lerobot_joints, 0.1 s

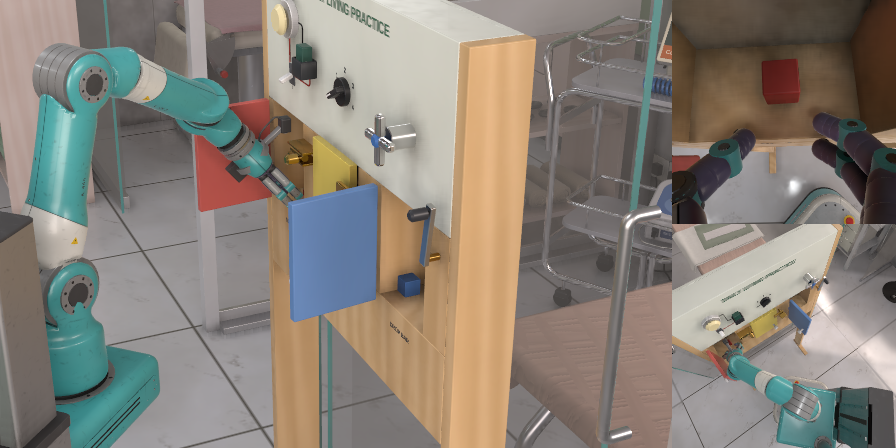R joints 18 7 113 -46 33 137, 461 -196 1026, 45 -45 -77, -71 -71 0, 35, tips 0 -25 122, 10 24 124, -10 24 123. Torso joints 504. Camera -1133 -884 1766, 85 32 -42, 35 -94 0
{"j1.pos": 17.7, "j2.pos": 7.4, "j3.pos": 113.3, "j4.pos": -45.8, "j5.pos": 32.6, "j6.pos": 137.5, "grip.pos": 33, "thumb_x.pos": 0.0, "thumb_y.pos": -25.4, "thumb_z.pos": 122.3, "index_x.pos": 9.7, "index_y.pos": 24.4, "index_z.pos": 123.5, "middle_x.pos": -9.7, "middle_y.pos": 24.3, "middle_z.pos": 123.1, "t1.pos": 504.5}

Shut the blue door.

{"j1.pos": 14.5, "j2.pos": -0.5, "j3.pos": 120.7, "j4.pos": -48.2, "j5.pos": 36.0, "j6.pos": 141.1, "grip.pos": 33, "thumb_x.pos": 0.0, "thumb_y.pos": -25.5, "thumb_z.pos": 122.3, "index_x.pos": 9.7, "index_y.pos": 24.6, "index_z.pos": 123.5, "middle_x.pos": -9.7, "middle_y.pos": 24.1, "middle_z.pos": 123.0, "t1.pos": 504.5}
